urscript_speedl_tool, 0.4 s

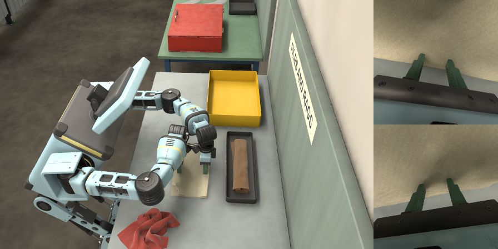R -64 1261 1162, 0 100 -1, -9 -1 -100, 46. L 55 1262 1156, -1 100 0, 8 0 100, 46. Base. Camera 1276, -2 65 76, 100 3 0

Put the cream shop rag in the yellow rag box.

speedl(in_tool([0.000, 0.000, 0.004, 0.01, 0.00, 0.00]), a=5) # right
rq_move(167) # right
speedl(in_tool([0.000, 0.000, 0.003, 0.00, -0.01, 0.02]), a=5) # left
rq_move(167) # left
set_base([0.000, 0.000, 0.000])
